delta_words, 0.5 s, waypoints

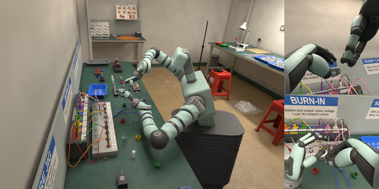R -69 555 1137, -6 77 -63, -96 13 25, 0, tips 13 35 104, 20 45 105, 6 42 105. L -122 553 1111, -78 17 60, 39 88 26, 20, tips 13 -23 104, 20 -56 106, 5 -56 105. Base. Camera 747, 2 45 89, 100 -5 0

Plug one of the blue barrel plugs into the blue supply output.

R away 4 tipaway 0t501513495i498494498m499493497 L right 2 up 2 away 4t500501500i500499500m500500500 B499498501
